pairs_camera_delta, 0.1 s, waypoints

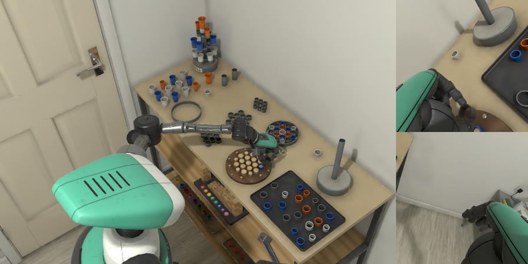R 277 415 1153, 8 70 71, 97 -22 11, 96, tips 15 -12 123, 21 106 124, 4 106 125, -13 107 122, -28 104 102. L 270 104 1727, 11 69 72, -94 31 -15, 12, tips 15 -27 124, 15 -64 125, 7 -45 64, -10 -42 58, -22 -41 52. Base. Camera 1395, -8 -70 -71

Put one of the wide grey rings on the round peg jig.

R: position x=+0 y=+0 z=+0 rotation rx=+0.0 ry=+0.0 rz=+0.0 | L: position x=-24 y=-13 z=+28 rotation rx=-0.3 ry=-0.2 rz=+0.3 grip=-12 thumb thumb_x=+1 thumb_y=-8 thumb_z=-2 index index_x=+1 index_y=+7 index_z=-2 middle middle_x=+0 middle_y=+0 middle_z=+0 ring ring_x=+0 ring_y=+0 ring_z=+0 little little_x=+0 little_y=+0 little_z=+1 | base forward=+1 left=+0 turn_left=+0.0
